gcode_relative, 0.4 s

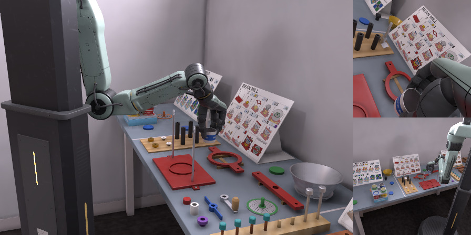R 332 -357 172, -1 -1 -100, 97 -24 -1, 44, tips 20 23 149, 30 86 150, 8 86 150, -13 51 68. Base. Camera -830 -785 600, 86 42 -29, 45 -90 2

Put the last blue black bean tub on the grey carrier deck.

G91 G1 X37.8 Y59.1 Z49.1 A0.1 B-0.2 C-4.6 S29.4
